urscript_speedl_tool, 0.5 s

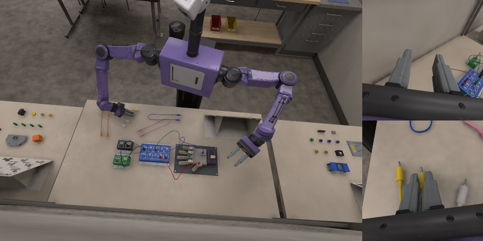R -307 1141 651, 78 62 1, 1 0 -100, 10. L 293 786 214, -76 24 -61, -62 0 78, 36. Base. Camera 1960, 5 88 47, 100 -6 0

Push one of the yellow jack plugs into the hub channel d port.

speedl(in_tool([0.079, -0.005, -0.081, -0.08, -0.02, -0.04]), a=5) # right
rq_move(255) # right
speedl(in_tool([0.000, 0.000, 0.000, 0.00, 0.00, 0.00]), a=5) # left
rq_move(157) # left
set_base([0.000, 0.000, 0.002])
